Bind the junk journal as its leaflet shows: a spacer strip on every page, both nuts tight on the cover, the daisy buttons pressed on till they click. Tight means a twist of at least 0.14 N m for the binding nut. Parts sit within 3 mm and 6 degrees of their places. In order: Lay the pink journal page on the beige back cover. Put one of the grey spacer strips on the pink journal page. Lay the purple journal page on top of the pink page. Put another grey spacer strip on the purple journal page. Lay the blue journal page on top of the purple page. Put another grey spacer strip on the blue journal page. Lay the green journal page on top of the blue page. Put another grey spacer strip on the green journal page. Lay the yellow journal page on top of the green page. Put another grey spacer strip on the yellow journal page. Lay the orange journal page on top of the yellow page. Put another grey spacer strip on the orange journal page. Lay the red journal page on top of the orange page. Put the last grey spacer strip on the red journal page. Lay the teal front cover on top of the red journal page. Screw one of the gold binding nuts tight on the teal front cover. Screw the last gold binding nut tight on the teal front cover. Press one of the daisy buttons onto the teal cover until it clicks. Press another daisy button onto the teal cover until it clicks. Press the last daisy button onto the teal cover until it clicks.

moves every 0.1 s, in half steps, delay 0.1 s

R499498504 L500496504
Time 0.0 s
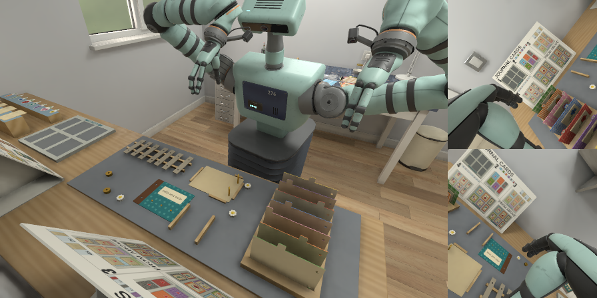C536 R492552402500600500440500420081t513490603i518589604m503590605e446516466 L567546347500600500560500580081t513510603i518411604m503410605e645539372

B498504502
B493513506
B487525511
B482537516
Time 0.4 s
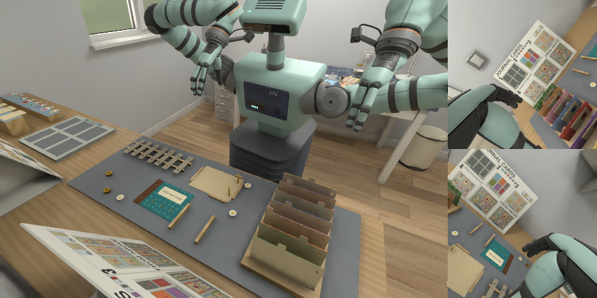C536 R495552401501600500441501419081t513490603i518589604m503590605e449516465 L571545347501600500559500581081t513510603i518411604m503410605e649539372

B477545520
B474551523
B473553524
L499498504 B474551523
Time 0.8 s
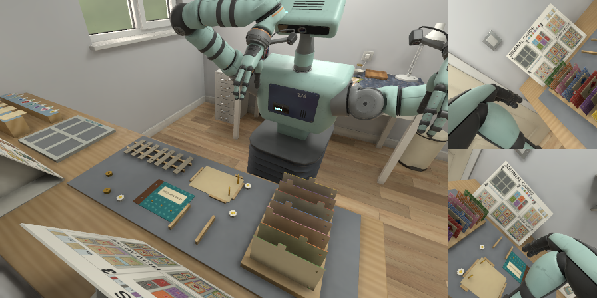C536 R524552393500600500446500416081t513490603i518589604m503590605e471515455 L604545343500600500554500584081t513510603i518411604m503410605e676539374

B476546520
R492498503 B480538517
B486528512
B493515507
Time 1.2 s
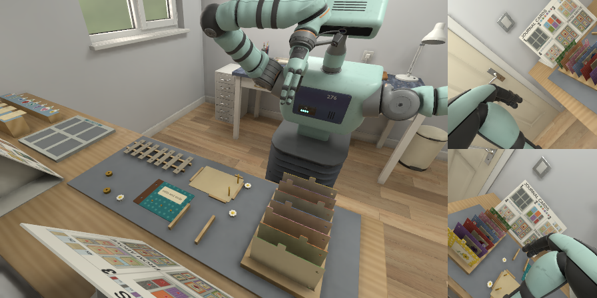C536 R551552388500600500451500413081t513490603i518589604m503590605e494516446 L633546343500600500549500587081t513510603i518411604m503410605e704538378

hold
hold
hold
hold
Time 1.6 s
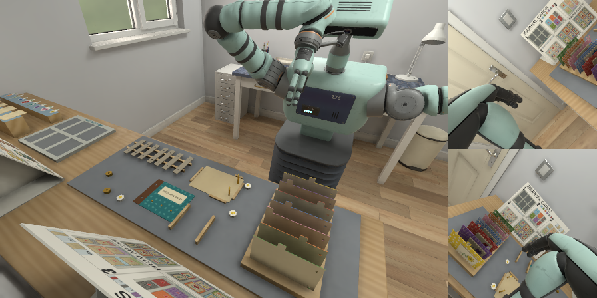C536 R551552387500600500452501413081t513490603i518589604m503590605e498516445 L634546343501600500548500588081t513510603i518411604m503410605e709538379

hold
hold
hold
hold
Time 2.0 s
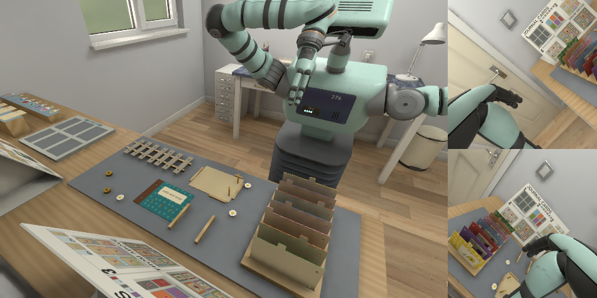C536 R553552387500600500452500412081t513490603i518589604m503590605e499516444 L636546342500600500548500587081t513510603i518411604m503410605e709539378

Rt500502501i500498501m500497500 L484504513500510500500t500498501i500502501m500503500
Rt500508501i500492501m500492500 L473514522500520500500t500495501i500505501m500505500
Rt500511501i500489501m500488500 L462522528500528500500m500505500
Rt500513500i500488500m500488500 L453528534500534500500t500494500i500505500m500505500
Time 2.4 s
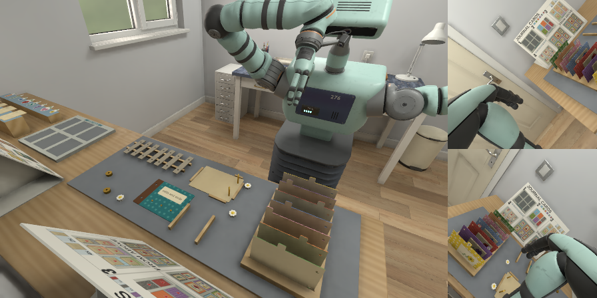C536 R553552387500600500452500412077t513494604i518584606m503585605e499516444 L631548345500600500557500582080t513507604i518415605m503414605e709539379

Rt500512500i500489500m500488500 L448530536499536502500t500494500i500505500m500505500
Rt500512500i500489500m500488500 L445528537499536502500t500494500i500505500m500505500
Rt500514500i500488500m500488500 L445528537500536500500t500494500i500505500m500505500
Rt500512500i500489500m500488500 L448530536502538501500t500494500i500505500m500505500
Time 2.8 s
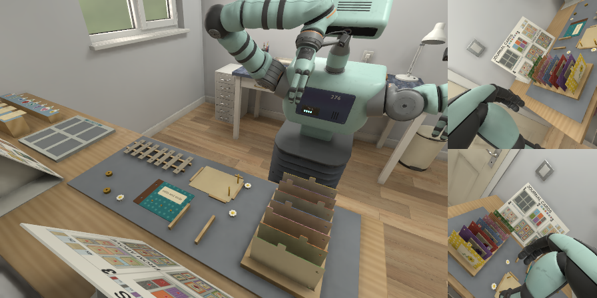C536 R553552387500600500452500412048t513509605i518569606m503570605e499516444 L620555352501600499577500564067t513500604i518421605m503420605e708534381

Rt500505500i500498500m500499500 L448530536501538503500t500494500i500505500m500505500
Rt501515497i500491498m500495499 L448530536501536503500t500494500i500505500m500505500
Rt500502500i500497500m500497500 L448530536499536502500t500494500i500505500m500505500
Rt500506499i500493499m500496499 L446528535499538502500t500495500i500505500m500505500
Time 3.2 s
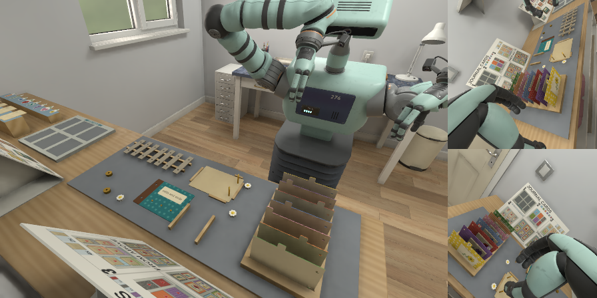C536 R553552387500600500452500412027t513522604i518560605m503562605e499516444 L609562360501600500591499540055t513493604i518427605m503426605e703526383

Rt501516495i500487497m500492498 L445528537501538503500t500495500i500505500m500505500
Rt500497500i500501500m500499500 L448530536501536503500t500495500i500505500m500505500
Rt500494501 L456526531501530503500i500505500m500505500e458488476
Ri500508502 L467518524501524503500t500496500i500505500m500505500e468500473
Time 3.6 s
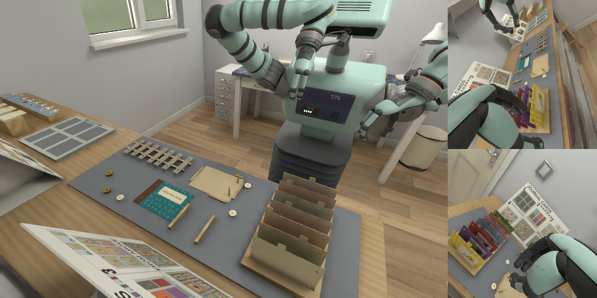C536 R552552387500600500452500413014t513528602i518553604m503557604e499516444 L597569367501600500599499514043t513488604i518433605m504431605e693519382

L482508514501514503500t500497500i500505500m500505500e481504482
Lt500496500i500505500m500505500e493504491
Li500505500m500505500
L501496503500500500500t500496500i500505500m500505500
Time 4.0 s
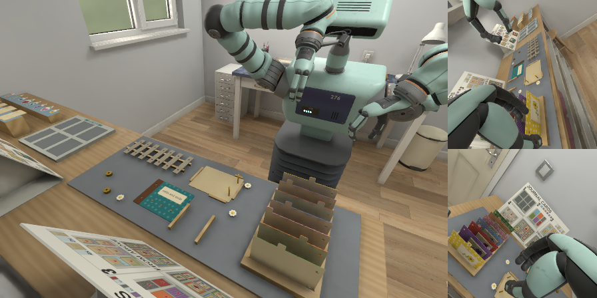C536 R552552387500600500452500412026t513520604i518559605m503559605e499516444 L594571369500600500600500506033t513484604i518439605m504437605e689519378

Lt500496500i500505500m500505500
Lt500496500i500505500m500505500
Lt500496500i500505500m500505500
R501496503 L501496503t500496500i500505500m500505500
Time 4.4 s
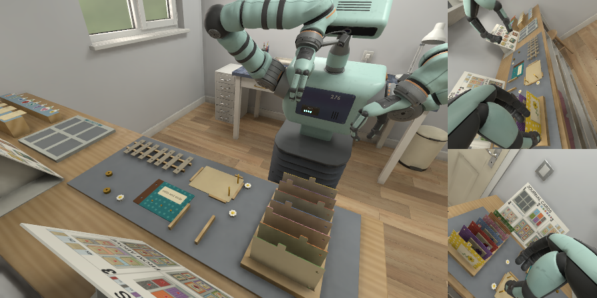C536 R552552387500600500452500412027t513520604i518559605m503559605e499516444 L594571369500600500600500506023t513480604i518445605m504443605e689519378

R502494505 Lt500496500i500505500m500505500
Lt500496500i500505500m500505500
L500496504t500496500i500505500m500505500
R499498502 Lt500495500i500506500m500505500
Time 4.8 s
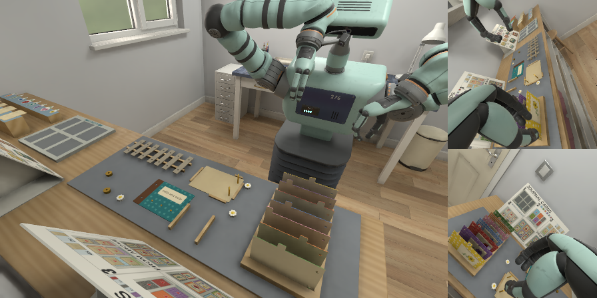C536 R553551387500600500452500412027t513520604i518559605m503559605e499515444 L594571369500600500600500506013t513475605i518450606m504449605e689519378

Lt499495500i500506500m500505500
Lt499495500i500506500m500505500
R500500500501498498500 Lt500495500m500505500
R498508489502492490500 Lt500495500
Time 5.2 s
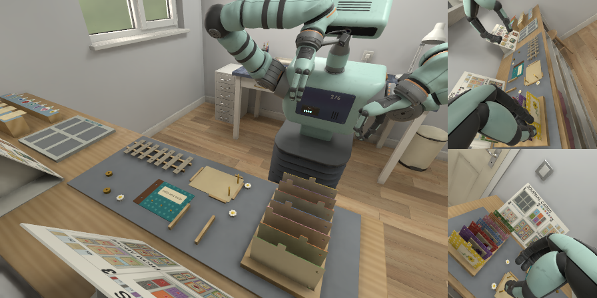C536 R553552387500600500452500412027t513520604i518559605m503559605e499515444 L594571369500600500600500506001t512470605i518456606m504455606e689519378

R497518475503486480500 Lt500495500
R493528463503482469500e462554492 Lt500498500i500501500
R489536451500480460500e456566496 Lt501489496i499506497m500504498
R485540445498480450500e449584500 Lt501496498i500502499m500502499
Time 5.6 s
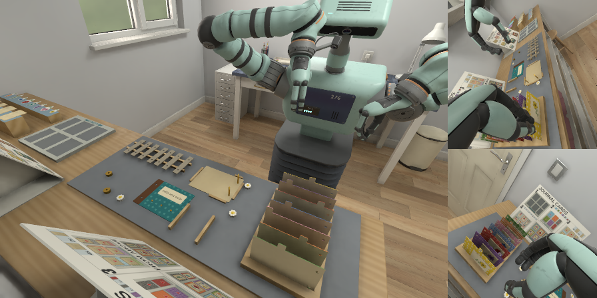C536 R552557380518598504463510408027t513520604i518559605m503559605e494523443 L594571369500600500600500506000t512467605i518458605m504458605e689519378

R476540440491482439500e444596511 Lt501496498i500503499
R460538436484490434500e446604524
R442536438476500433500e450606535
R424536441471510436500e458604544
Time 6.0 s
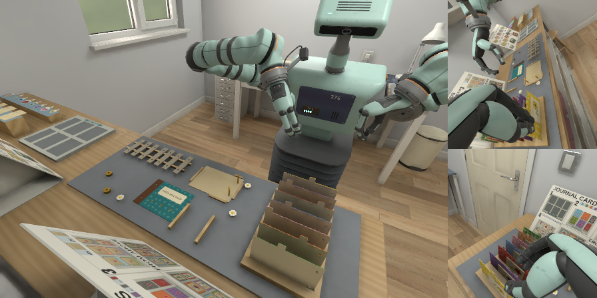C536 R547565366558581500479515403027t513520604i518559605m503559605e483542445 L594571369500600500600500506000t512466604i518458605m504459605e689519378

R405534447469520441500e465596553
R392534459470528450500e474582557
R391532472472532462500e482566553 Lt501496499
R399530483476532472500e489552547
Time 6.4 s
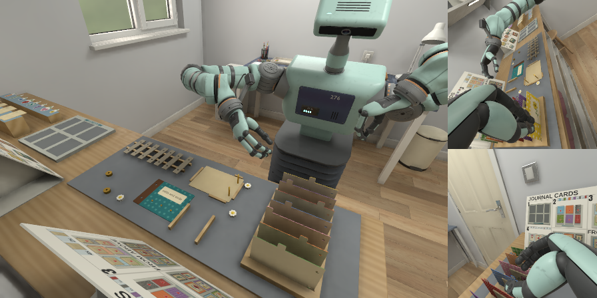C536 R526572355583550474468504405027t513520604i518559605m503559605e475562456 L594571369500600500600500506000t512466604i518459605m504459605e689519378

R420526491482528480500e493540536
R446516497488520487500e497522525
R474508501
R493500502
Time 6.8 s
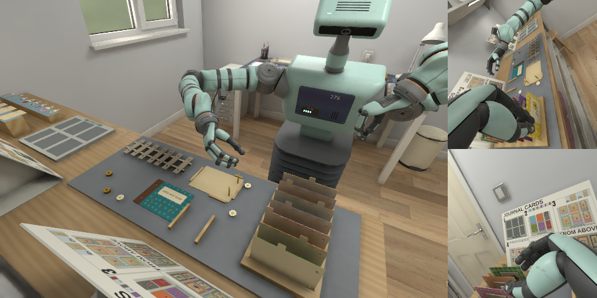C536 R511576352583535456453499412027t513520604i518559605m503559605e473570465 L594571370500600500600500506000t512466604i518459605m504459605e689519378

hold
hold
hold
R504496501
hold
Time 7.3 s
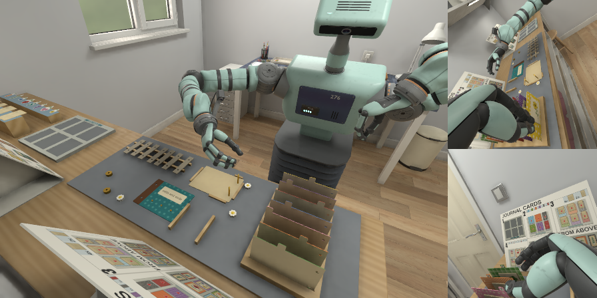C536 R510577352582534455452499412027t513520604i518559605m503559605e473570465 L594571369500600500600500506000t512466604i518459605m504459605e689518378

R504496501
R504496501
hold
hold
R508508484
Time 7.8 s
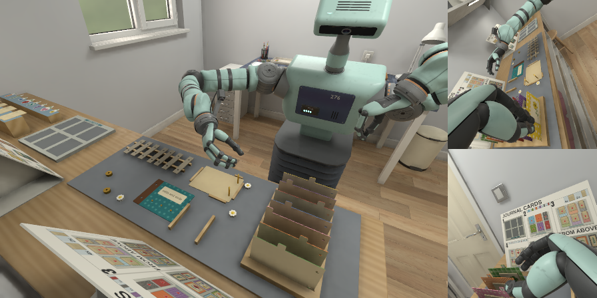C536 R510577352582534455452499412027t513520604i518559605m503559605e473570465 L594571369500600500600500506000t512466604i518459605m504459605e689518378

R517522466498502499500 Li500502499
R526540448
R533556440
R541572449
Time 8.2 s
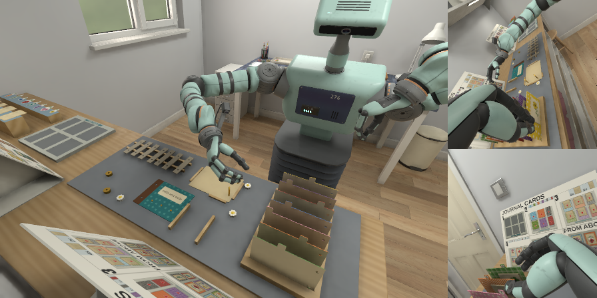C536 R515584343582534454452498412027t513520604i518559605m503559605e475573458 L594571370500600500600500506000t512466604i518458605m504459605e689518378

R542578467
R537566482 Li499503499
R528546489
R515524495
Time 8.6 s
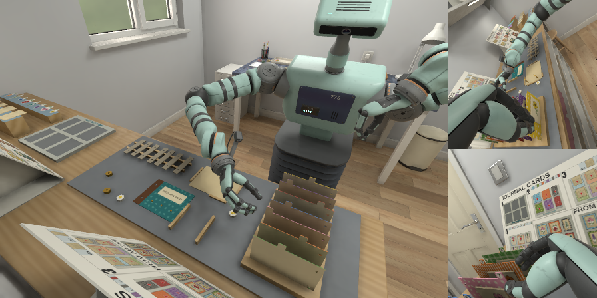C536 R523599336582534454452498412027t513520604i518559605m503559605e478581448 L594571369500600500600500506000t512466604i518458605m504459605e689518378

hold
hold
hold
R514500497t500504500i500495500m500496500
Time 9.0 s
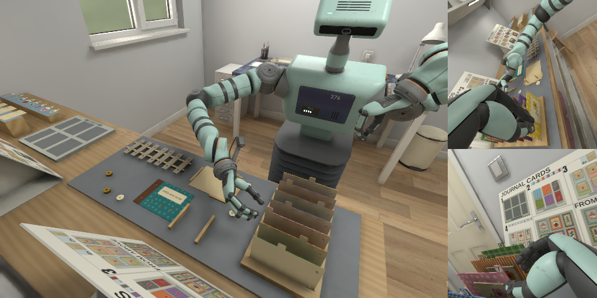C536 R523602335582534454452498412027t513520604i518559605m503559605e479583447 L594571369500600500600500506000t512466604i518458605m504459605e689518378

R525506490502502501500
R530508488i500495500m500495500
R528506489502500501500t500503500i500495500m500495500
R519504494t500503500i500495500m500496500
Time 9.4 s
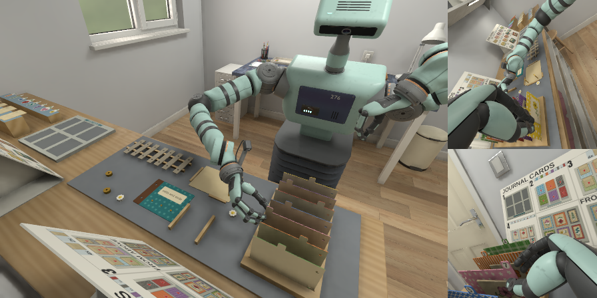C536 R527603333582534454451499413019t513523604i518555605m504555605e481586444 L594571369500600500600500506000t512466604i518458605m504459605e689518378

R508500501i500495500m500495500 Lt500497499
Rt499503500i500494500m500495500
Rt499503500i500494500m500495500
Rt500503500i500494500m500495500 Li500502499
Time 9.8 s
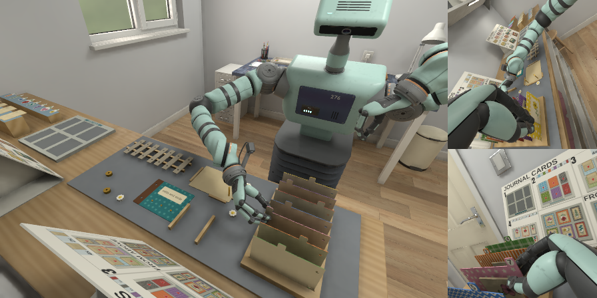C536 R530604332582535454451499413009t513527604i518548606m504549605e482588443 L594571369500600500600500506000t512466604i518458605m504459605e689518378

Rt500504500i500495499m500495500 Lt501497499
Rt500504500m500495500
Ri500498500
Rt500504500
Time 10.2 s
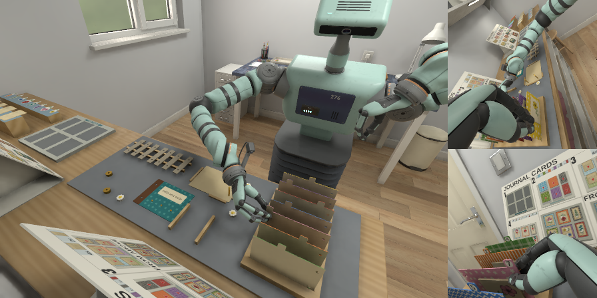C536 R529604332582535454451499413000t513530604i518543605m503543605e482588443 L594571369500600500600500506000t512466604i518458605m504459605e689518378

R501492503t501505499i499497499m500498499 Lt501496499i499503499
R503476503t502518492i498488494m500493496
R500460504t504530483i498480488m501489493
R482446513503500499500t505532480i499478486m501488492
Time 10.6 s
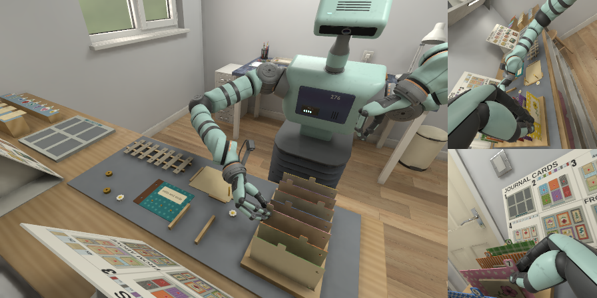C536 R529601332582535454451499413000t512533604i515541605m503542605e482587443 L594571369500600500600500506000t512466604i518458605m504459605e689518378

R459442523508502497500i501478487m502488493
R434452533512502496500t504530482
R418466542517502496500
R412472546519504494500
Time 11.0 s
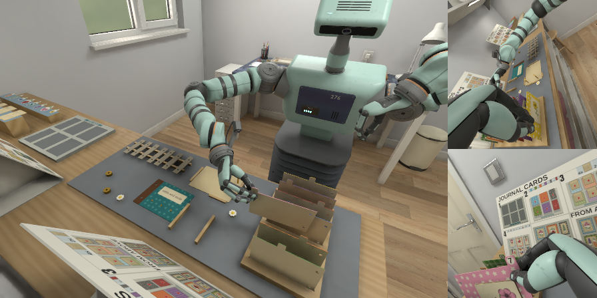C536 R520592336582536455450505413000t514535603i517542605m503541605e478576448 L594571369500600500600500506000t512466604i518458605m504459605e689518378

R413474548522504493500 Lt501497499i500503499
R428482548527504491500
R446492548532504489500
R458498544534506489500
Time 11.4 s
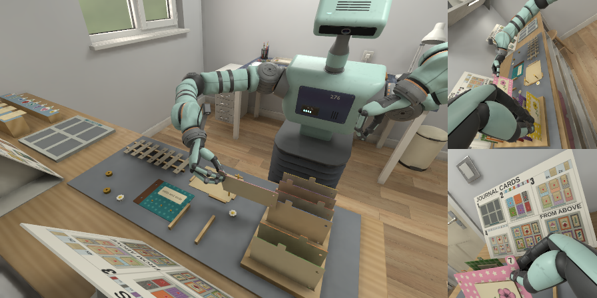C536 R501587348583539459448525418000t514535603i517542605m503541605e474570458 L594571370500600500600500506000t512466604i518458605m504459605e689519378

R467502541534506489500
R471504543537506488500
R473506543537506488500
R474506541534506489500
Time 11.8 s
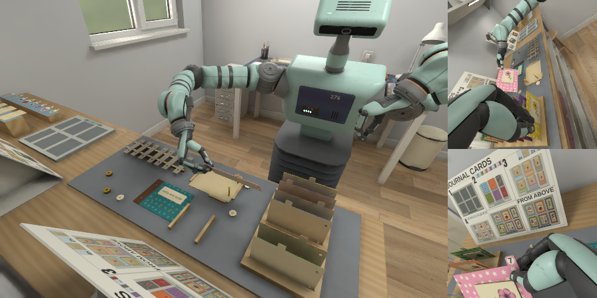C536 R494588356584540465448548429000t514535603i517542605m503541605e473565463 L594571370500600500600500506000t512466604i518458605m504459605e689518378

R472506541534506489500
R472504541536506490500
R474504541536506490500
R474508539534506489500 Lt501496499
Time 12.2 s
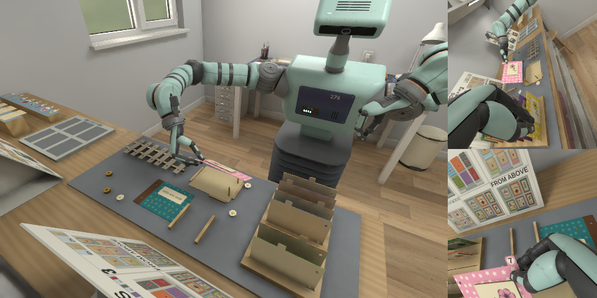C536 R487591366587541472450571450000t514535603i517542605m503541605e473560465 L594571370500600500600500506000t512466604i518458605m504459605e689518378

R475510538534506489500t502530483m501488493
R481514533536506490500
R487518529536506490500
R491524522534504489500 Lt501497499
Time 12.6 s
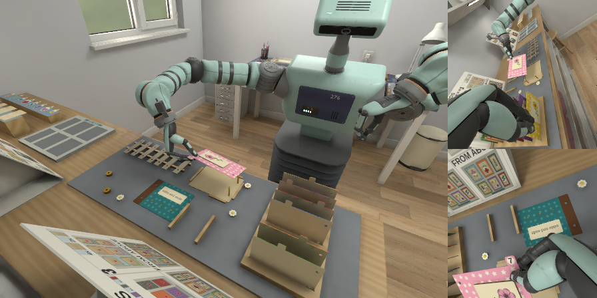C536 R482594374589540478455585473000t514534603i517542605m504541605e474558464 L594571370500600500600500506000t512466604i518458605m504459605e689518378

R495528519534504489500
R499532519536506490500
R502534518534506489500
R501528513529504492500
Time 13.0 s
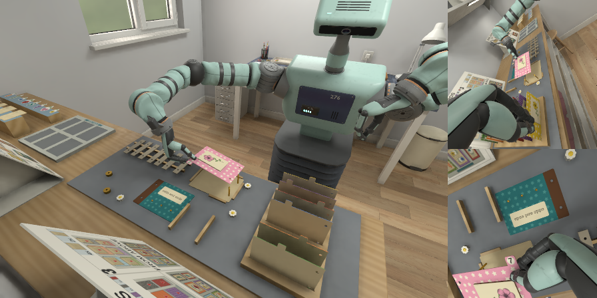C536 R480601379592536484463593499000t514535603i517542605m504541605e475559458 L594571369500600500600500506000t512466604i518458605m504459605e689518378

R502520511521504495500
R504510506511502498500
R503500503504500500500
hold
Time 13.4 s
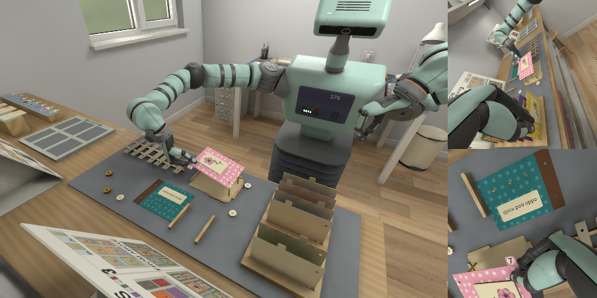C536 R480605380593534487467594512000t514535603i517542605m504541605e476560454 L594571369500600500600500506000t512466604i518458605m504459605e689518378

Lt501496499
R502498501
R502504501497498503500
R502510501492496503500 Lt501497499
R502512501490496505500
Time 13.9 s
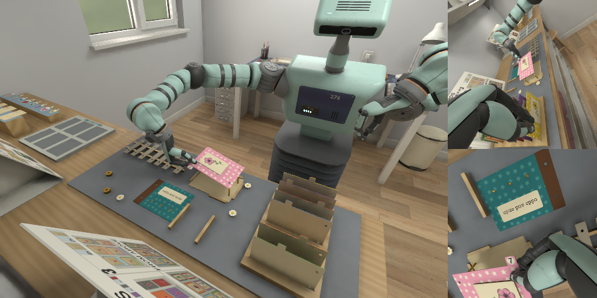C536 R480605380593535487467594512000t514535603i517542605m504541605e476560454 L594571370500600500600500506000t512466604i518458605m504459605e689518378

R500514500492496505500
R500510500t501530482m501488492
R502504501
R504506501
